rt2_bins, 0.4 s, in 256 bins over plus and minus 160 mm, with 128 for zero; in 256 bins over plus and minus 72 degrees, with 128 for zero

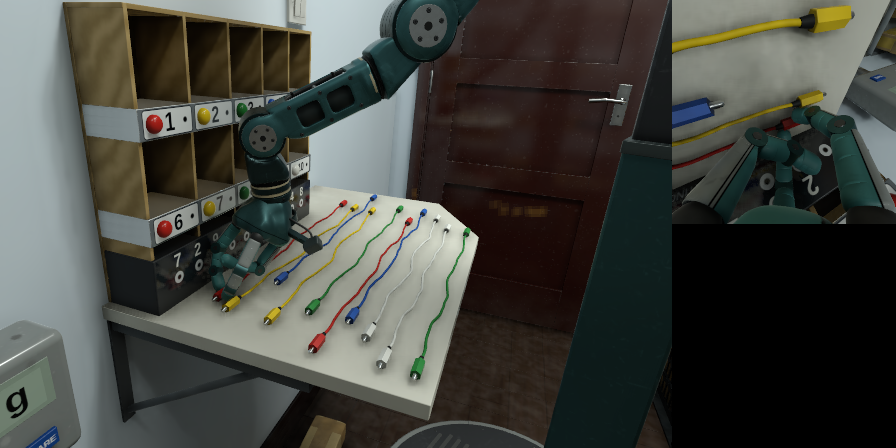R 364 376 12, 13 49 -86, 23 83 51, 29, tips 0 29 107, 17 10 153, -17 10 152. Base. Camera -150 751 353, 60 -72 -35, -76 -65 4

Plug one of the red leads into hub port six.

0 128 128 128 128 128 128 236 128 128 128 113 119 120 142 120 122 128 128 128
